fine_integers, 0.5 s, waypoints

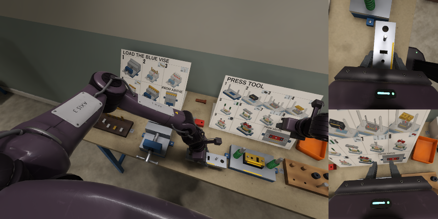R 618 -360 1042, 54 0 -84, 0 -100 0, 35. L 438 -82 895, 3 -45 -89, -100 -8 1, 56. Base. Camera 132 23 1616, 57 20 -80, 32 -95 0
61767,-35968,104233,-30124,43,-8860,3495,43802,-8175,89450,20454,-18776,4851,5593,0,0,0

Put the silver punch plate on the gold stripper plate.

61595,-36120,104249,-30106,52,-8885,3495,39479,-14997,92986,19595,-19501,4765,4581,-13,-18,-2
